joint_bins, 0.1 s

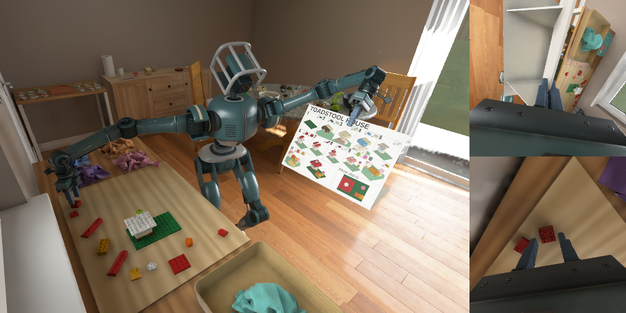R joints 87 106 -106 39 -75 79 -135, 71 -814 54, 0 0 -100, -92 39 0, 41. L joints 132 39 -112 50 138 -99 34, 541 279 430, 13 -48 -87, 24 -83 50, 3. Torso joints 301. Base. Camera 1205 -594 828, -77 40 -50, 44 90 3

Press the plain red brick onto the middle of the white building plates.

130 126 122 125 131 126 126 77 128 128 128 128 128 128 128 0 128 128 128 128
